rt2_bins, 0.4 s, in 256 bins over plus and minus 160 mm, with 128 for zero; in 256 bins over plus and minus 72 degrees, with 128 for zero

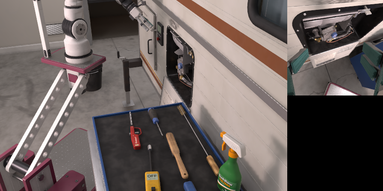R 557 -324 1089, 13 -72 -69, -90 -37 21, 104. Camera -1037 -1248 1717, 73 45 -52, 51 -86 -3

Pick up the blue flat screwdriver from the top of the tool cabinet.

0 60 84 124 153 130 99 56
